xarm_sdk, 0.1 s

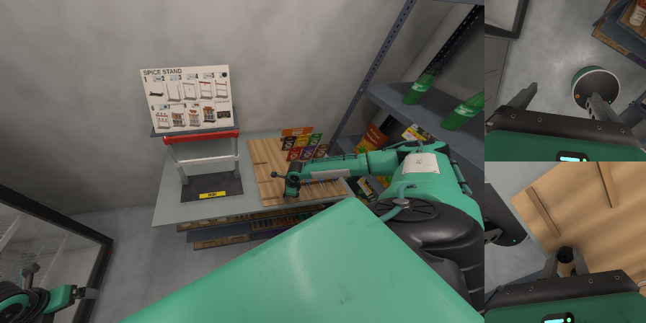R 411 -432 887, 0 0 -100, 81 -58 0, 30. L 343 438 988, 0 0 -100, 0 -100 0, 110. Base. Head -26 49. Camera 124 -34 1654, 59 -29 -75, -43 -90 0
right.set_servo_cartesian([411.1, -432.5, 886.9, -179.7, -0.1, 54.4])
right.set_gripper_position(234)
left.set_servo_cartesian([343.5, 438.0, 987.7, -179.9, 0.1, 0.1])
left.set_gripper_position(850)
base.move(0.0, 0.0, 0.0)
head.move(-25.6, 48.7)

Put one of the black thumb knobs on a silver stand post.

right.set_servo_cartesian([411.0, -432.5, 901.6, -179.7, -0.1, 54.7])
right.set_gripper_position(159)
left.set_servo_cartesian([343.4, 438.0, 987.8, -179.9, 0.1, 0.1])
head.move(-25.5, 48.8)
